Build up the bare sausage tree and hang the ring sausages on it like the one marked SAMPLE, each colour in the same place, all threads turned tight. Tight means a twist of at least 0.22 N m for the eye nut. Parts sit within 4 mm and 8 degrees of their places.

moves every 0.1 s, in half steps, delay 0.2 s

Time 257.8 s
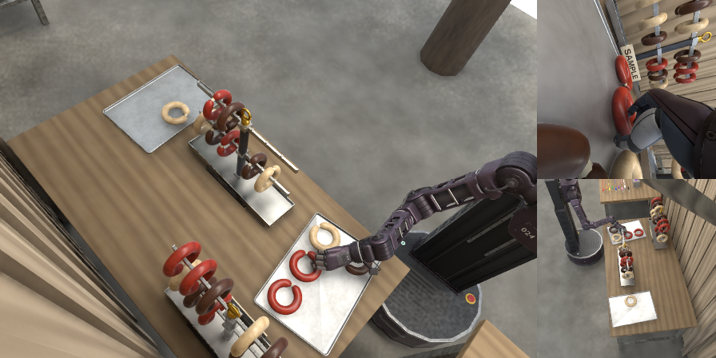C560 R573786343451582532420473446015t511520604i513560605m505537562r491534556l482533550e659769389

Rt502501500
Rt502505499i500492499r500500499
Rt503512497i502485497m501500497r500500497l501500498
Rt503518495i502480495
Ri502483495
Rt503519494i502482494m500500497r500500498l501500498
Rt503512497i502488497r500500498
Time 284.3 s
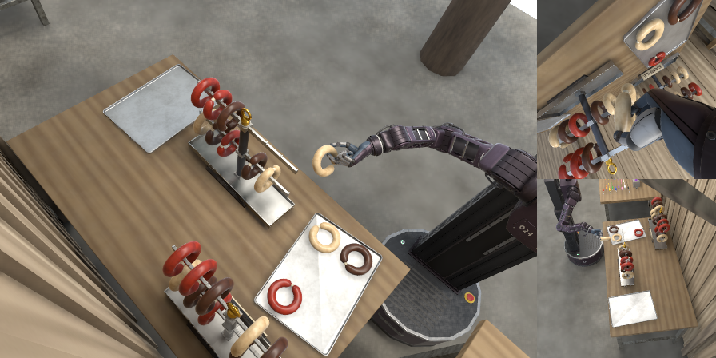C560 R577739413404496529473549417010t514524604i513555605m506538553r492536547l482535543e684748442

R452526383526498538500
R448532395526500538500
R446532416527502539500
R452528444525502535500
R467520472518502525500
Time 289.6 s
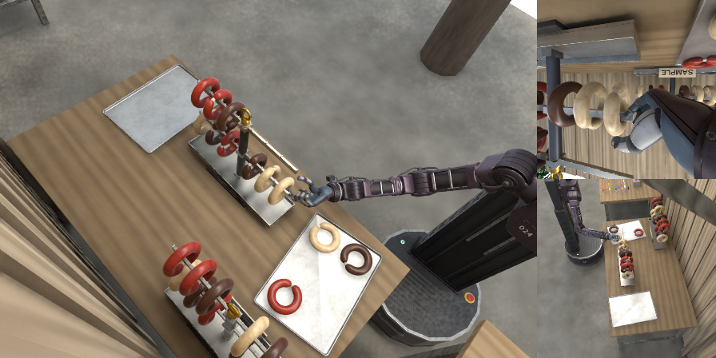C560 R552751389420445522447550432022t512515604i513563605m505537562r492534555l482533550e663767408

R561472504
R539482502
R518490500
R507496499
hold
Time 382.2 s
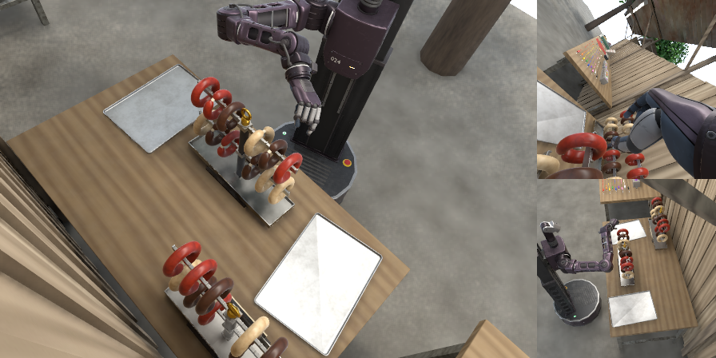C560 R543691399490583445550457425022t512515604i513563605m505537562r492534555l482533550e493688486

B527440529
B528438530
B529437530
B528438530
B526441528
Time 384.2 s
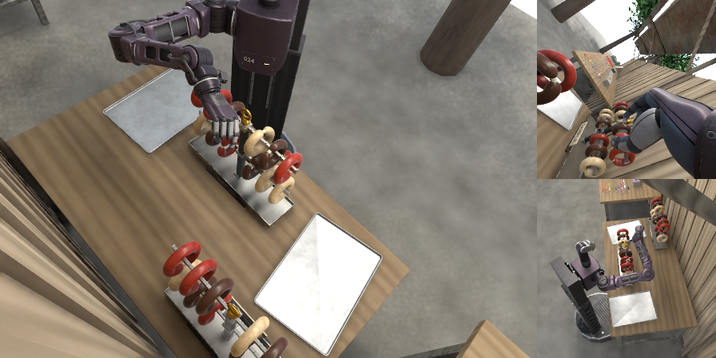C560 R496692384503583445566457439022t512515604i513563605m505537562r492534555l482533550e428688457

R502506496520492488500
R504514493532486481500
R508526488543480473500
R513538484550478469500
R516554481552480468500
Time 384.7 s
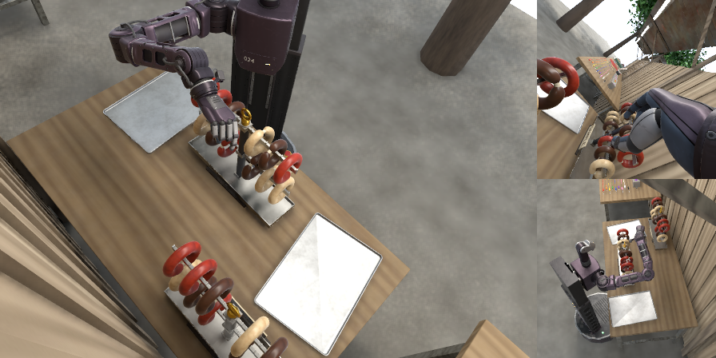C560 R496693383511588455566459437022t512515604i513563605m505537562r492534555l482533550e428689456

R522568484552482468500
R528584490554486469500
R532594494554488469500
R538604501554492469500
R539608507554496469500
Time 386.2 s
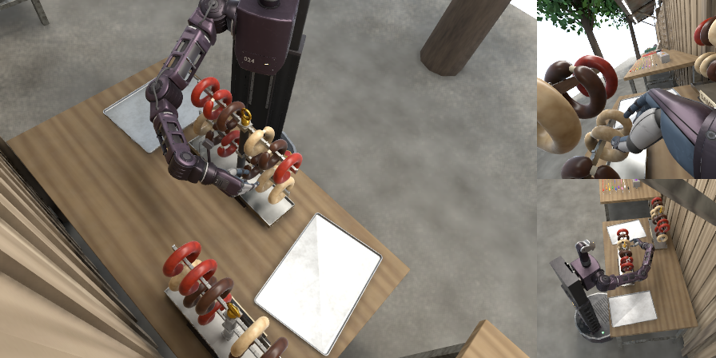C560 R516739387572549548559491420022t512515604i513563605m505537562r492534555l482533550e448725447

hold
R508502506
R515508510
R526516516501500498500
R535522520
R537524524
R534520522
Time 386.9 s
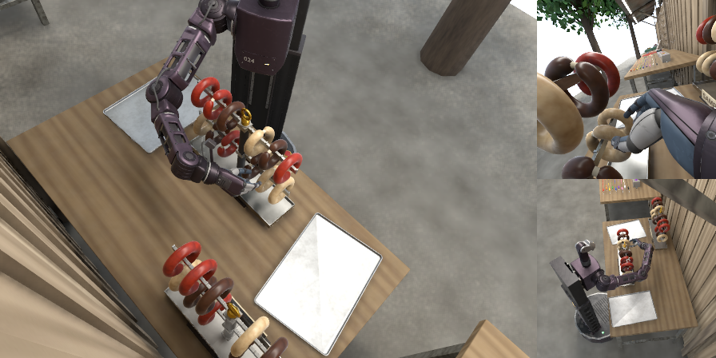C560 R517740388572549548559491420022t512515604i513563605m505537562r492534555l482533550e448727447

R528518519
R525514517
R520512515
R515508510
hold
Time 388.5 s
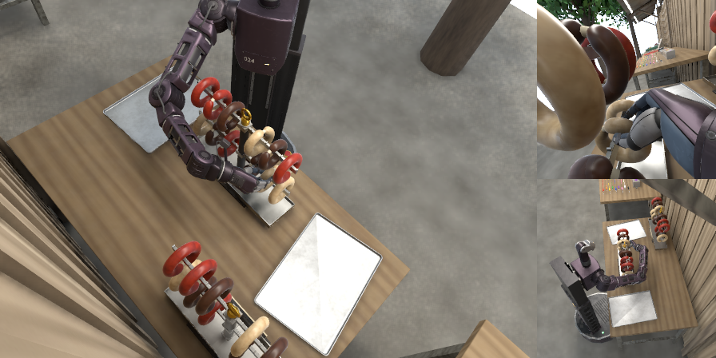C560 R527747394573549549559491420013t512520605i512556606m505537562r492534555l482533550e449732449

R504496502t502521493i502482493m500500497l500500498
Ri502482494m500500497r500500498l500500498
Rt502519494r499500498
Rm500500497r499500498l500500498
hold
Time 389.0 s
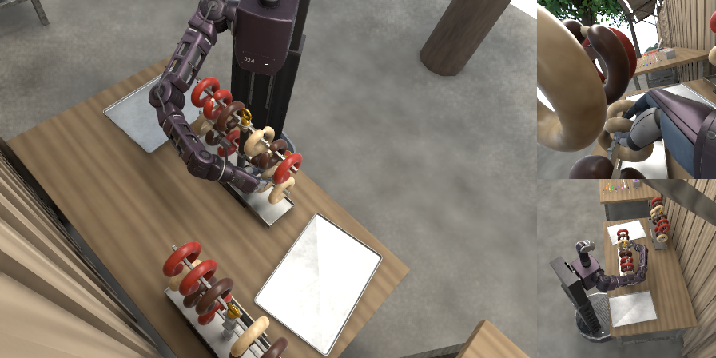C560 R527746394573549549559491420010t512523604i513554605m505537558r492534552l482533547e449732449

Rm500500498r500501498l500501498
Rm500500498r500501498
hold
hold
Rm500501499r500501498l500501499
R501498503500498500500
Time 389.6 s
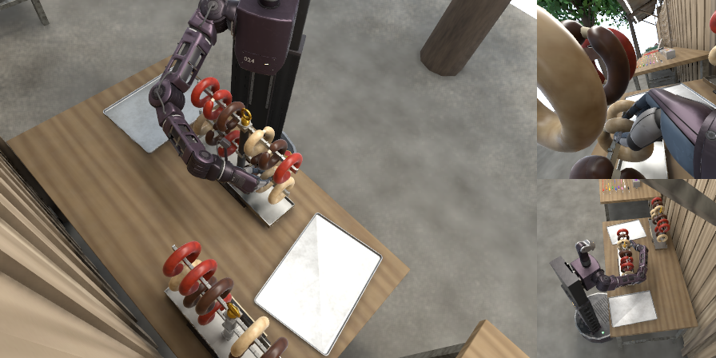C560 R527746394573549549559491420010t512523604i513554605m505537553r491535548l482534544e449732449

R501498503500496500500
R501500503500494500500
hold
R501502503500496500500t502514496i503486496
Rt501505499i501495499
Rt500499500i500501500
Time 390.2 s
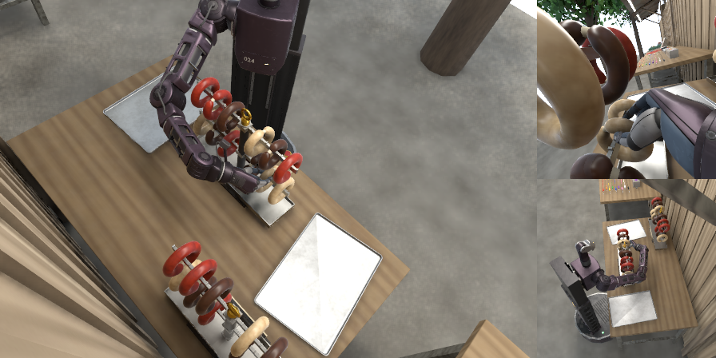C560 R527747394571548551562491422011t512523604i513554605m505538553r491536547l481535543e450732449

Rt499497500i499503500
Rt499495500i499504500
Rt500493500i500507500m500499504r500500503l501498502
Rt500495500m500500505r500499503l500499502
Rt500498500m500500505r500498506l500498505
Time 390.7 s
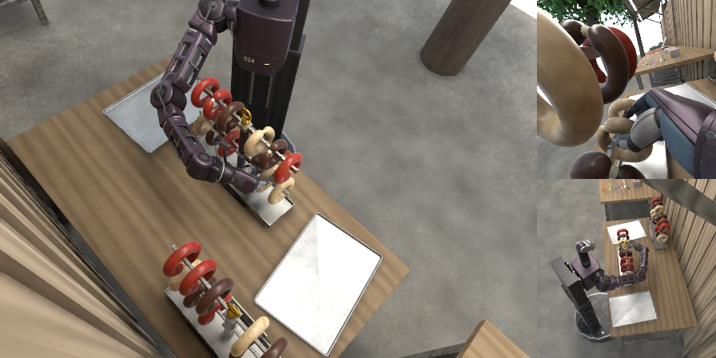C560 R526747394571548552562491422017t512518604i512558606m505538553r492536547l481535543e450732448

Rm500500505r500500504l500499503
Rm500499504r500500503
Rm500499503r500500502l501500501
Rm500500502l501500501
Rr500500502
Rl500500501
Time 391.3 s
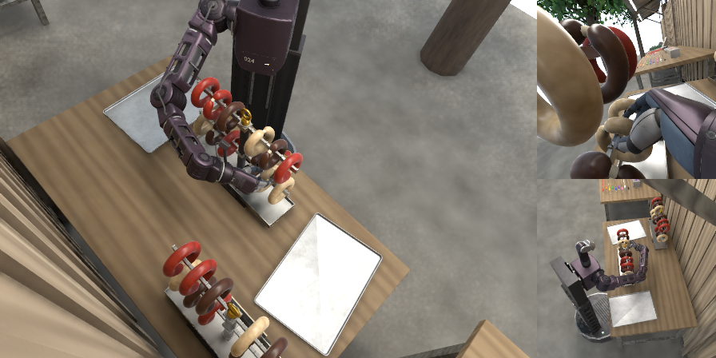C560 R526747394571548552562491422022t512515604i513564606m505537562r492534554l482533548e450732448

Rr500500501l500500502
hold
R502498501
R500496500
R492492494
R482486486
R471478478
R461470471
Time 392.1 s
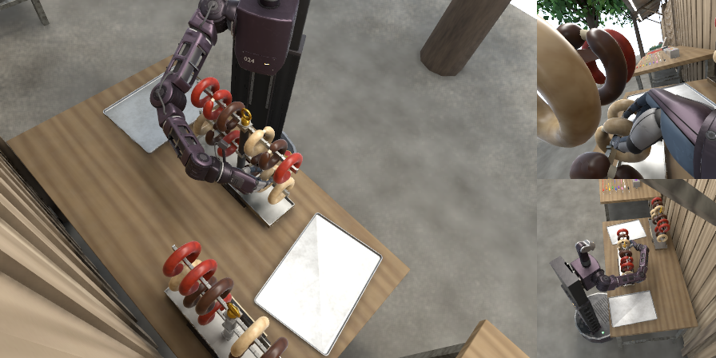C560 R525746394571548551562491422022t512515604i513564606m505537562r492534555l482533550e450732448

R452462466496506503500
R448454466492516507500e466458501
R447448473485530517500e437456517
R450440483478542525500e416448531
R456430498474546529500
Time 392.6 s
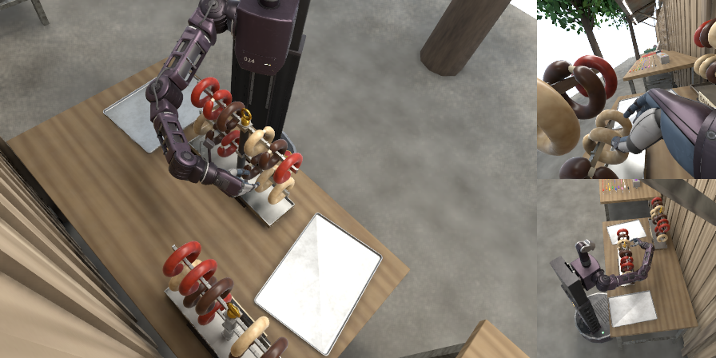C560 R515738386572552545557491419022t512515604i513564606m505537562r492534555l482533550e448725447

R463422510476544530500
R467416521477540531500
R470410532482538531500
R468404549484532532500
R464400569488524532500
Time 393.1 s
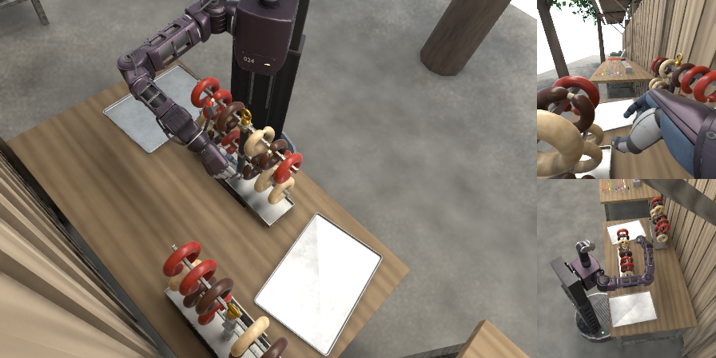C560 R504721385566574508529484406022t512515604i513564606m505537562r492534555l482533550e430709455

R461402590492514534500
R461414606497504532500e464424562
R463430620502490530500
R465448628506476528500
R469468630509462527500
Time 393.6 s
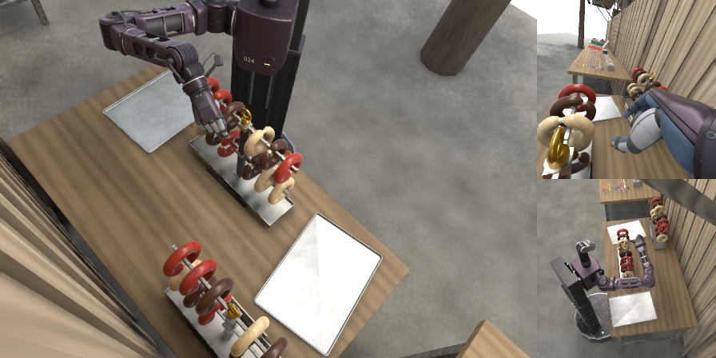C560 R494700404545589493520482404022t512515604i513564606m505537562r492534555l482533550e419688467

R474484624510448523500
R483498604512442520500
R491510574511440517500e489500521
R499514546509450514500e498494508
R502510521505466507500e500498500
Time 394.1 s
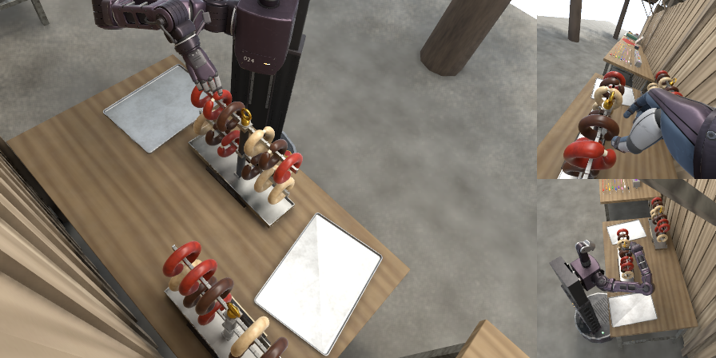C560 R487695432526596510554494416022t512515604i513564606m505537562r492534555l482533550e412683481

R504506509504482502500e502500496
hold
hold
hold
R505508503
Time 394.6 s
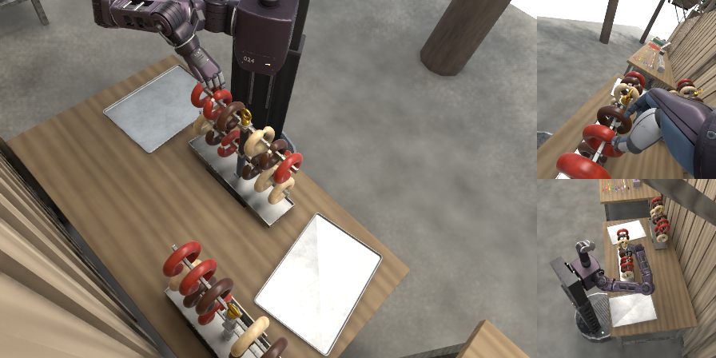C560 R486697437519597517570499429022t512515604i513564606m505537562r492534555l482533550e412683481

R506516505501500503500
R510532507500498504500
R513540509500498504500
R513544509
R512540508
R510536507
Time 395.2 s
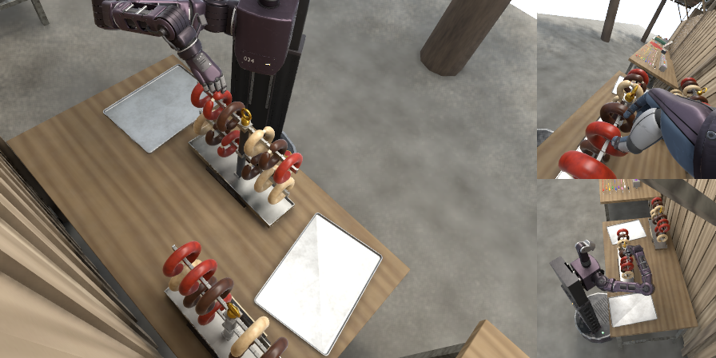C560 R488702438517597518571500429022t512515604i513564606m505537562r492534555l482533550e412684481

R508530506
R507524504499500502500
R505516503
R504510502
hold
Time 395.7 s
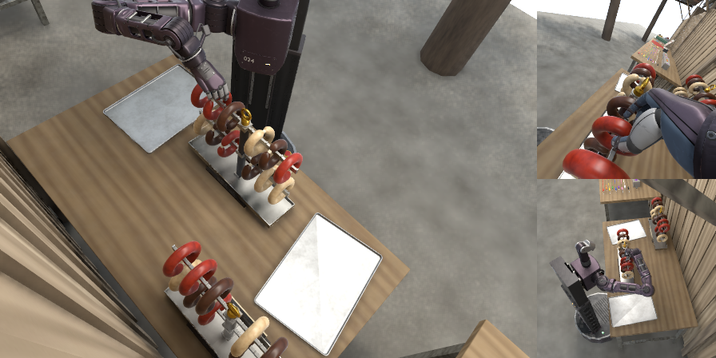C560 R489710439517597518571501429022t512515604i513564606m505537562r492534555l482533550e411688482

hold
Rt501505500i500494500
hold
Rt500505500i500494500
Rt500504500i500494500
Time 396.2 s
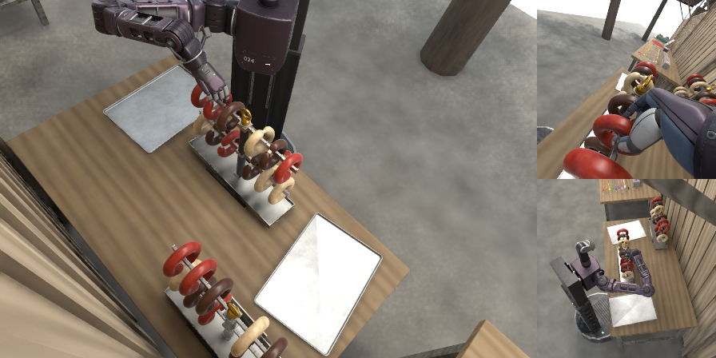C560 R489712439516597517571501429021t512516604i513563606m505537562r492534555l482533550e411688482

Rt500504500i500494500
Rt500499500i500498499
Rt500507498i501492497m500500499l500500499
Rt501515496i502485495m500500497r500500497l500500498
Rt502521494i503481494l501500498
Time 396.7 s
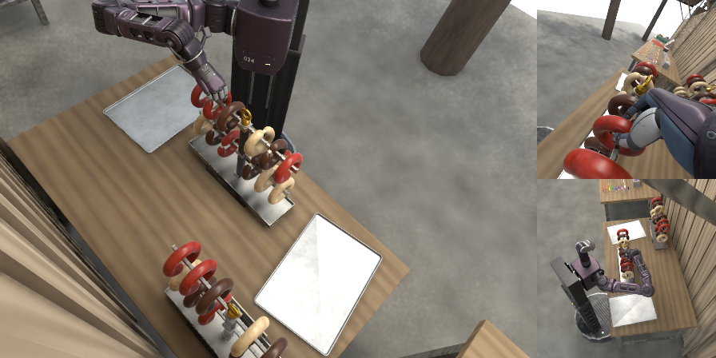C560 R489712439516597517571501429014t513520605i513556606m505537562r492534555l482533550e411688482

R504496502t502519494i503482494m500500497l501500498
Rt502519494m500500497r500500498l501501498
Ri502482493r500500498
Rm500500497r500500498l500500498
R503498499
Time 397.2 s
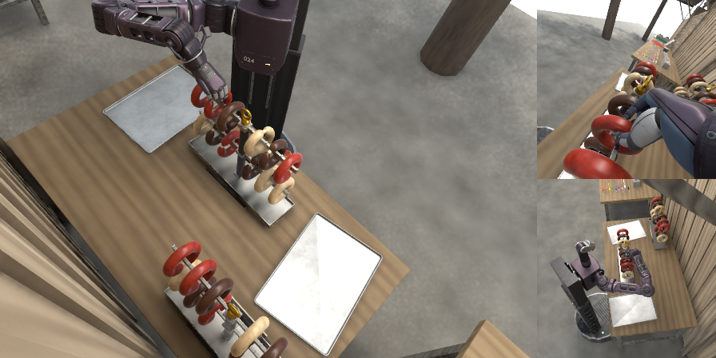C560 R489711439516597517571501429010t513522604i514554605m505537558r492534552l483533547e411688482

Rm500500498r500500498l500500498
R502498501m500500498r500500498
R502498501
hold
R502498501m500501498r500501498l500501499
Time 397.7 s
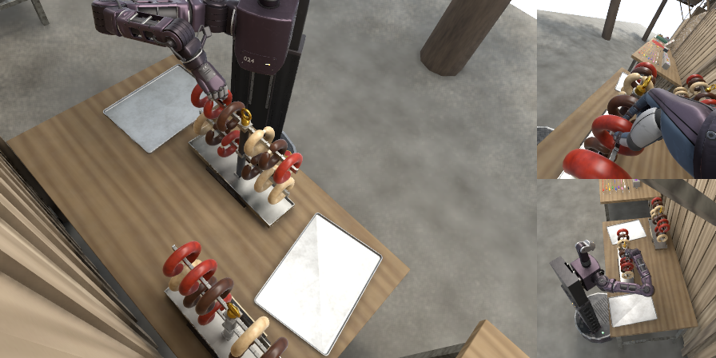C560 R490711439516597517571501429010t513522604i513554605m506537555r492534549l482533545e411688482

R502498501
hold
R502498501
hold
Rr499501499l500501499
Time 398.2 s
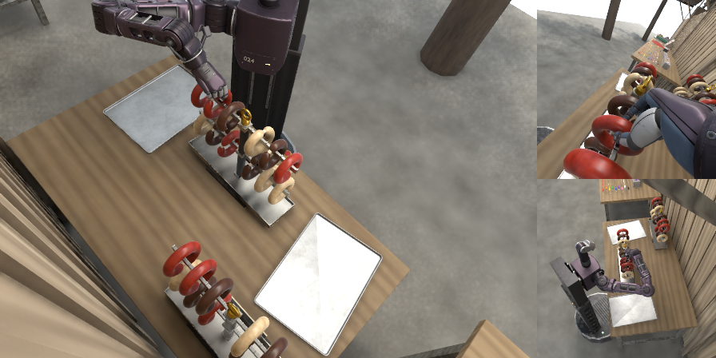C560 R489711439516597517571501429011t513522604i513554605m506538552r492535547l482534543e411688482

hold
R506500501
R508500502
R508502502
R505502503t501509498i502491498
Rt499500500i500499500
Rt500498500i500502500
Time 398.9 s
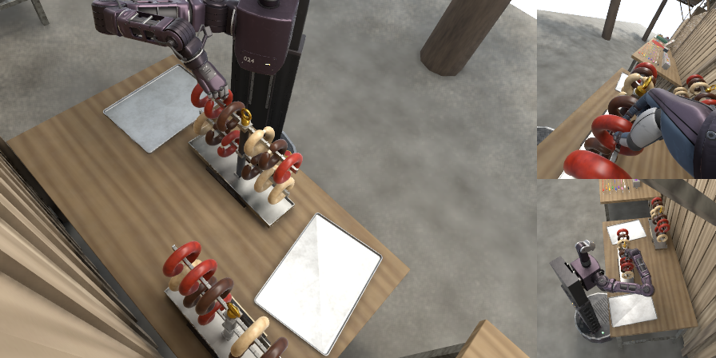C560 R490711440516597517571501429011t513522604i513554605m506538552r491536546l482535542e411688481

Rt500496500i500504500
Rt501494500i500508500m500499502r500500501l500500501
Rt500494500i500507500m500499506r500499503l501498503
Rt500497500m500499507r500498506l500499503
Ri500501500m500499506r500499504l501498505
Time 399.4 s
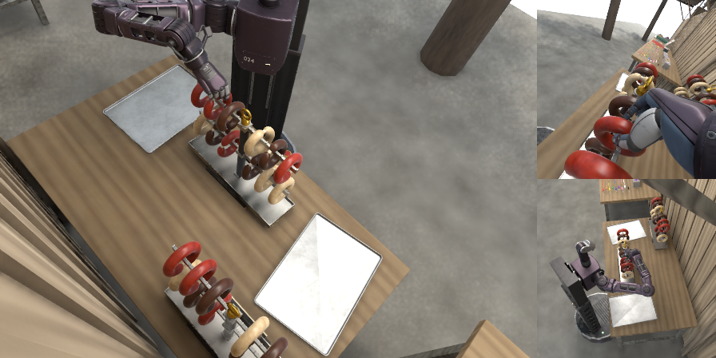C560 R490712440516597517571501429018t513518604i513559606m506538553r491536547l481535543e411688481

Rt500501500m500500504l500499503
Rm500500503r500500502l500500502
Rl500500501
Rr500500502l501500502
Rr500500502
hold
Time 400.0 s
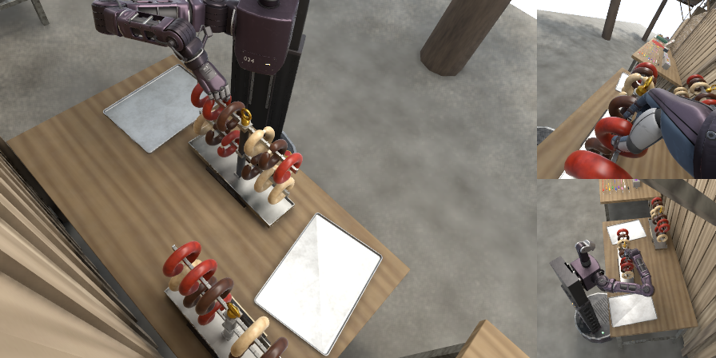C560 R490711440516597517571501429022t513515604i513563606m506537562r491534553l482533549e411688481

Rr500500501
Rr500500501
R503500499
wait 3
R502498501
R502494501
R501482498
R498468495
R495454493
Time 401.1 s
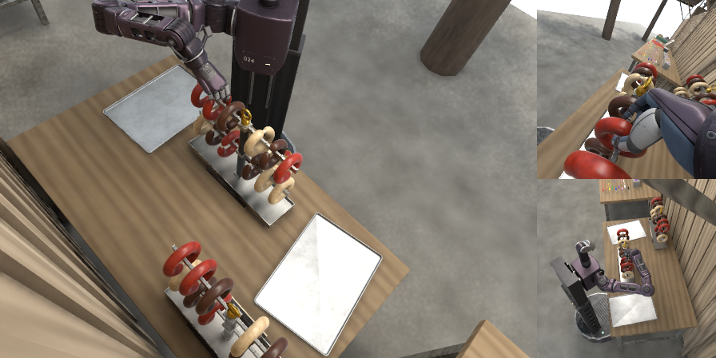C560 R490711440516597517571501429022t513515604i513563606m506537562r491534555l482533550e411688481

R492446489
R489446487501500498500e504478500
R487452486502500496500e504474506
R487470491e501478512
R492486494501500498500e499486511
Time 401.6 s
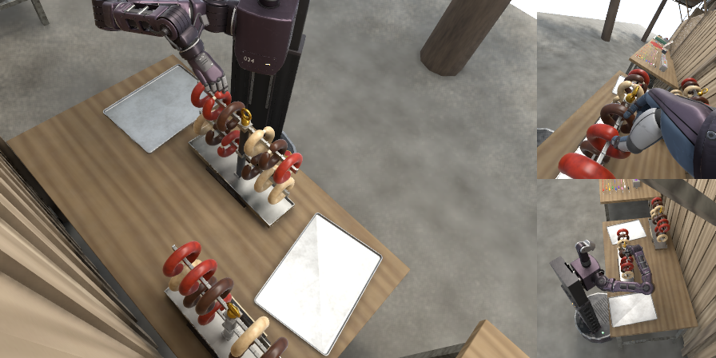C560 R488700437517597518571500429022t513515604i513563606m506537562r491534555l482533550e413684480

hold
hold
R502500501
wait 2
R504508502501500498500
R504518502503500495500
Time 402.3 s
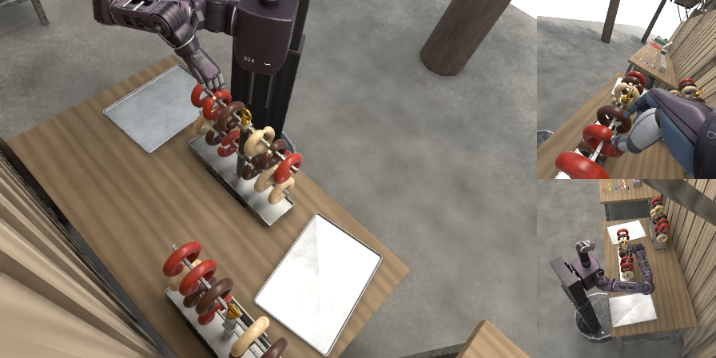C560 R486697436518597518571500429022t513515604i513563606m506537562r491534555l482533550e413681482

R504532502505500494500
R503542504506500492500
R506544505505500494500
R508540506
R510534507501500498500
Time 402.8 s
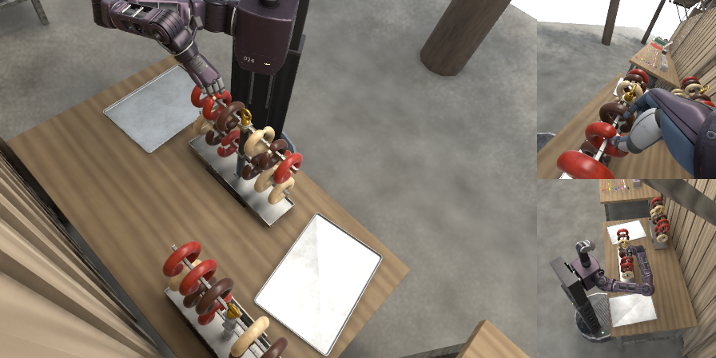C560 R486702436522595521571499429022t513515604i513563606m506537562r491534555l482533550e411684483

R510530507
R508524506
R506516505
hold
R504502502
